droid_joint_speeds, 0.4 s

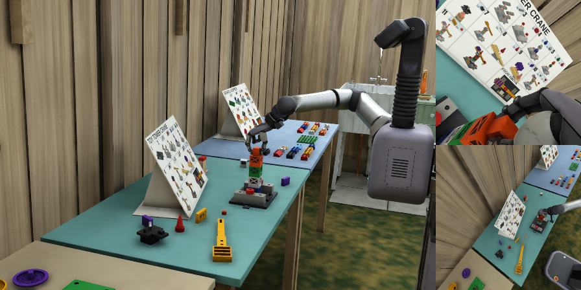R joints 126 60 60 111 -104 -62 54, 530 -191 183, 0 -2 -100, 100 0 0, 18, tips 12 22 104, 20 53 105, 6 53 106, -9 36 47. Torso joints 659. Base. Camera 95 1526 651, 31 -92 -25, -94 -33 4

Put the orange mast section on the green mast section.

[0.00, 0.00, 0.00, 0.00, 0.00, 0.00, 0.00, 0.75, -0.005, -0.062, 0.018, 0.006, 0.032, 0.010, 0.003, 0.033, 0.013, 0.000, 0.000, 0.000, 0.002, 0.000, 0.000, 0.000]
